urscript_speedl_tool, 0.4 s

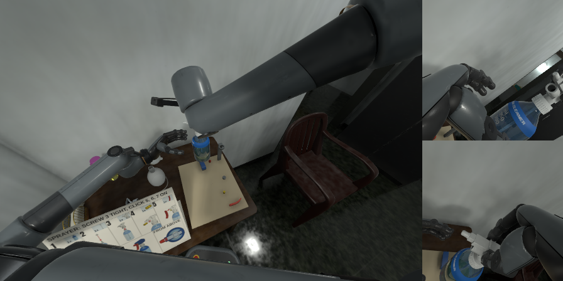R -43 334 377, -1 100 4, 13 -4 99, 12, tips 18 32 124, 25 61 125, 6 61 125, -13 53 121. L -120 445 381, 100 3 1, 1 0 -100, 85, tips 17 4 123, 28 -97 124, 6 -98 124, -17 -98 121. Base. Head 6 49. Camera 804, 0 75 66, 100 0 0

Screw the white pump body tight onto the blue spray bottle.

speedl(in_tool([0.000, 0.000, 0.000, 0.00, 0.00, 0.00]), a=5) # right
rq_move(255) # right
set_thumb([0.000, 0.000, 0.000]) # right
set_index([0.000, 0.000, 0.000]) # right
set_middle([0.000, 0.000, 0.000]) # right
set_ring([0.000, 0.000, 0.000]) # right
speedl(in_tool([0.000, 0.000, 0.000, 0.00, 0.00, 0.00]), a=5) # left
rq_move(26) # left
set_thumb([0.000, 0.000, 0.000]) # left
set_index([0.000, 0.000, 0.000]) # left
set_middle([0.000, 0.000, 0.000]) # left
set_ring([0.000, 0.000, 0.000]) # left
set_base([0.000, 0.000, 0.000])
set_head([0.00, 0.00])
